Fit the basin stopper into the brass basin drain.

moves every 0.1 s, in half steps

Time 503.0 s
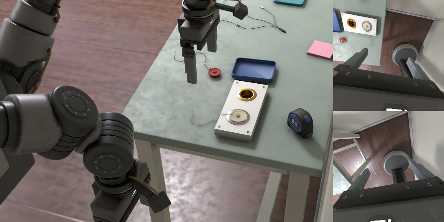C543 R468683369500600500458500409110e412586340 L505668465500600500458500409110e453589500

L500500500500500500460
L500502506500500500460
L501506514500500500460
L505516531499500499462
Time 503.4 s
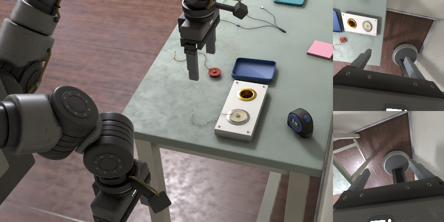C543 R468683369500600500458500409110e412586340 L506669466500600500458500409084e453589501

L505526548
L508536569500500497500
L512544586
L514550596500500497500
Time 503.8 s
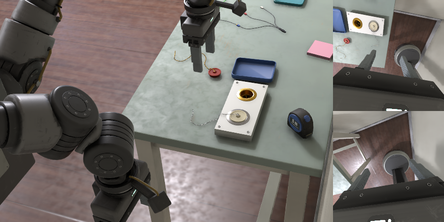C543 R468683370500600500458500409110e412586340 L507677480501600499458500409068e451594509

L514554601
L514554601500500497500e487534545
L514554604e486526536
L514552604500500497500e488530535
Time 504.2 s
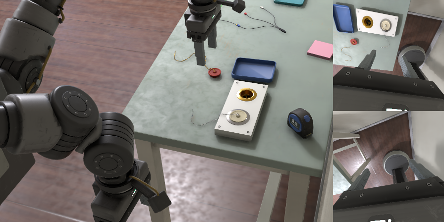C543 R468683370500600500458500409110e412586340 L510687500503600498458500409068e449602518

L514552604
L513554603500500497500
L515556603
L514556601500498497500
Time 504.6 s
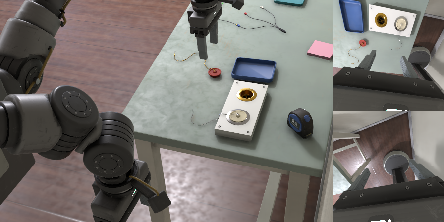C543 R468683370500600500458500409110e412586340 L512698520504600497458499409068e448610525

L514558601
L514562598501500496500
L514566598
L515568594500500497500
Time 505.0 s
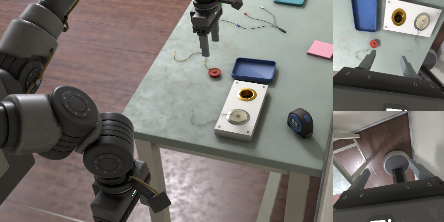C543 R468683370500600500458500409110e412586340 L514710539505600497458500409068e450619529

L513572590500500497500
L510574576
L509572559
L506566538501498496500
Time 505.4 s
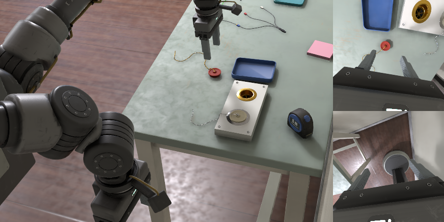C543 R468683370500600500458500409110e412586340 L515724553506600497458499409068e455631530

L505558521
L503544508
L501530501500500497500
L501516499
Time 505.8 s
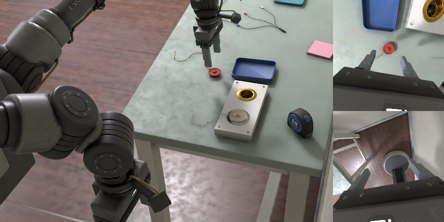C543 R468683370500600500458500409110e412586340 L516732555508600497459500409068e457637531

hold
L500502500
hold
hold
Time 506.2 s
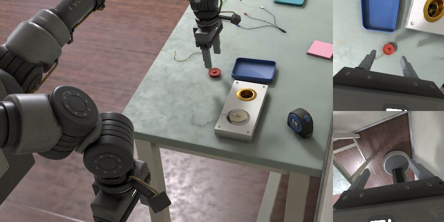C543 R468683370500600500458500409110e412586340 L516733555508600497459500409068e456638532

L501506499
L501514499
L500530500
L500540500
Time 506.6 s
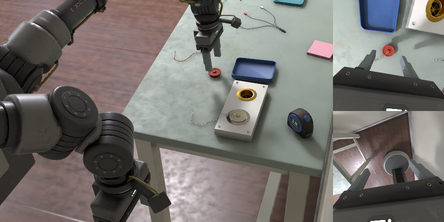C543 R468683369500600500458500409110e412586340 L516737555508600497458500409068e457640532

L501544499
L501540499
L500530500
L500518500
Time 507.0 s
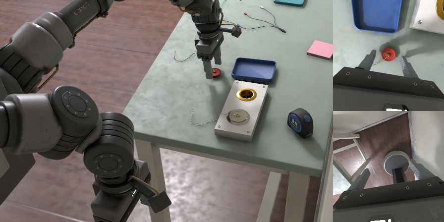C543 R468683370500600500458500409110e412586340 L516744554508600497459500409068e459644531

L500508500
hold
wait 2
L500498500500500500460
L500498500500500500460
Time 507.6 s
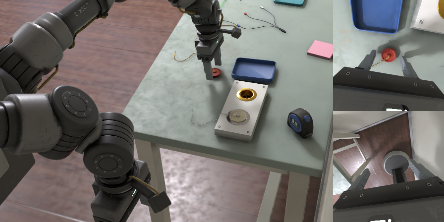C543 R468683370500600500458500409110e412586340 L516745555508600497459500409068e459645531

L500498500500500500460
L499500499500500500460
L499500499500500500460
L499500499500500500490
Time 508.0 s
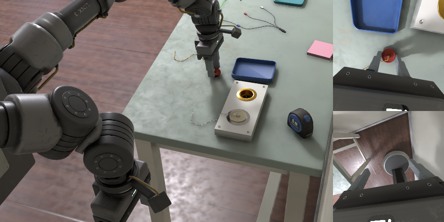C543 R468683370500600500458500409110e412586340 L516745554508600496459500409037e459645531

L500500500500500500490
L500500500500500500490
L500498500500500500490
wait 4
L500490500500498500500
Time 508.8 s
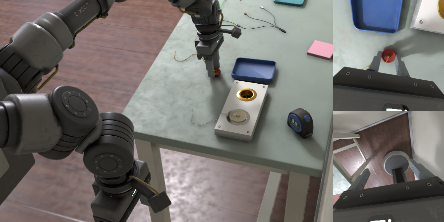C543 R468683370500600500458500409110e412586340 L516745555508600496459500409037e459645531

L500476500500494500500
L501452496500488500500
L505434488500484500500
L521430462500484500500
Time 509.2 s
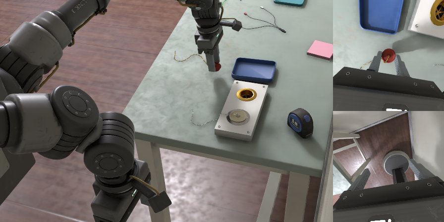C543 R468683370500600500458500409110e412586340 L517737554509600497465500406037e457641532

L536442433500484500500
L549466407501482501500
L554488401500482503500
L551502404499482501500
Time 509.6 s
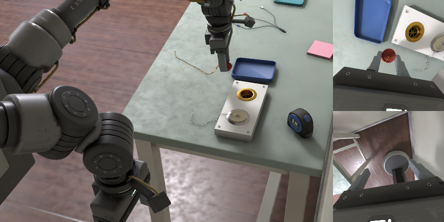C543 R468683369500600500458500409110e412586340 L525729539508600499476501403037e463635526

L548506414499484499500
L539508430499484499500
L531508444499484499500
L521508462499486499500
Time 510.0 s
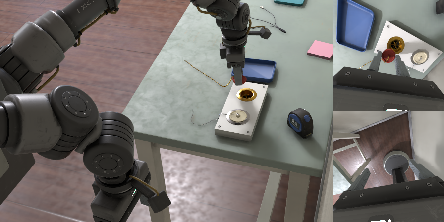C543 R468683370500600500458500409110e412586340 L534731525508600499487500401037e470634518

L514504475500490500500
L505502488500494500500
L501500496
hold
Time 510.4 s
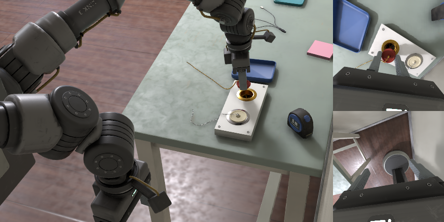C543 R468683369500600500458500409110e412586340 L535732522508600500492500400037e472635516

hold
hold
L501506499
L504512498
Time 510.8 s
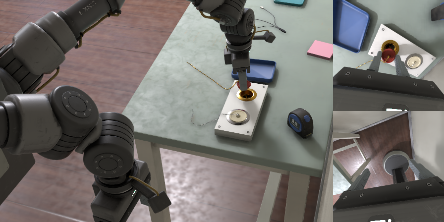C543 R468683369500600500458500409110e412586340 L536733521509600499492500400037e472635516

L507518495
L508520494
L508518494
L507512495
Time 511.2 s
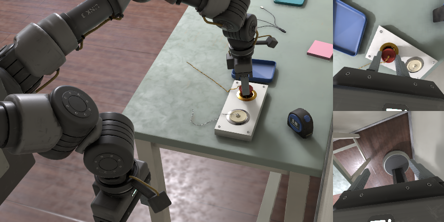C543 R468683370500600500458500409110e412586340 L537736520508600499492500400037e474637515

L503510497
L501512499
L500516500
L500516500
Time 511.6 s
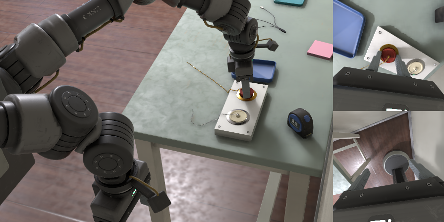C543 R468683370500600500458500409110e412586340 L538739520508600499492500400039e475639514

hold
hold
hold
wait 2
L499500499500500500510
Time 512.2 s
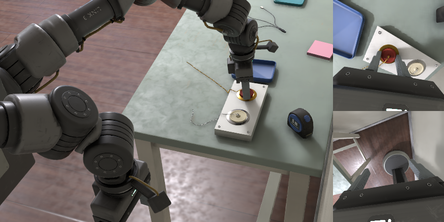C543 R468683370500600500458500409110e412586340 L538740520509600499492500400040e476639514

hold
hold
hold
L500498500
L500494500
